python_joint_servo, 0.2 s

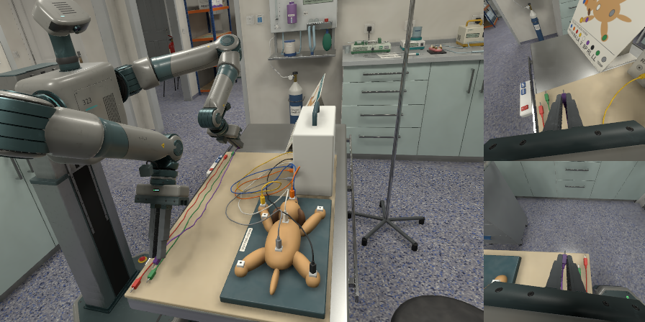R joints 111 41 -130 126 81 -94 -2, 486 -365 114, 2 -56 -83, -99 8 -8, 11. L joints 103 30 -130 128 75 -101 -3, 486 329 90, 14 69 -71, 98 -20 0, 11. Torso joints 685. Base. Camera 899 -871 641, -29 85 -44, 96 27 -10
right.servo_j([1.929, 0.718, -2.267, 2.202, 1.413, -1.632, -0.038])
right.gripper.move(0.011)
left.servo_j([1.799, 0.520, -2.272, 2.230, 1.300, -1.770, -0.058])
left.gripper.move(0.011)
torso.move(0.685)
base.move(0.000, 0.000, 0.000)

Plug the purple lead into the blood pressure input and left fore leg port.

right.servo_j([2.054, 0.826, -2.173, 2.185, 1.527, -1.589, -0.108])
right.gripper.move(0.000)
left.servo_j([1.880, 0.506, -2.257, 2.283, 1.256, -1.766, -0.199])
left.gripper.move(0.000)
